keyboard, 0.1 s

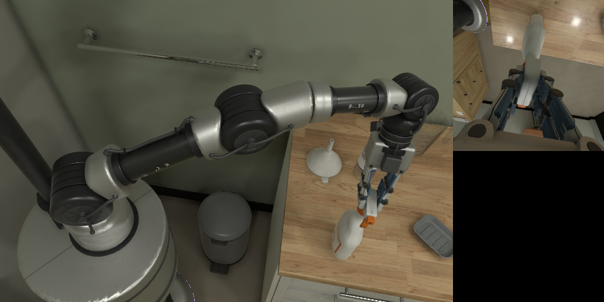R 331 784 413, -9 93 -36, 97 1 -23, 24. Camera 1069, 0 82 57, 100 0 0

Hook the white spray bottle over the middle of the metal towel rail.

> d1 r4 x10
